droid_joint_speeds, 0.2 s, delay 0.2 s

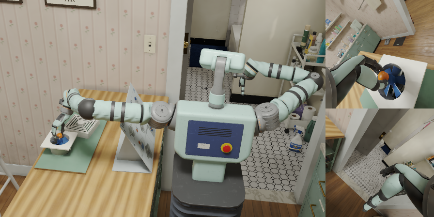R joints 101 77 -73 129 -133 95 -131, 445 -175 272, 0 0 -100, 100 0 0, 81, tips 13 -10 103, 18 89 104, 3 90 105. L joints -53 90 35 81 112 -117 170, 136 736 103, 0 0 -100, 89 -45 0, 20, tips 13 -23 104, 20 -56 105, 6 -56 105. Torso joints 271. Base. Camera -1337 172 1207, 85 3 -52, 7 -100 5

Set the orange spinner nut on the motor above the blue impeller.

[0.00, 0.00, 0.00, 0.00, 0.00, 0.00, 0.00, 0.00, 0.000, 0.000, 0.000, 0.000, 0.000, 0.000, 0.000, 0.000, 0.000, 0.04, 0.00, -0.08, 0.00, -0.03, 0.06, -0.01, 0.93, 0.000, 0.000, 0.000, 0.000, 0.000, 0.000, 0.000, 0.000, 0.000, 0.000, 0.000, 0.000, 0.00]
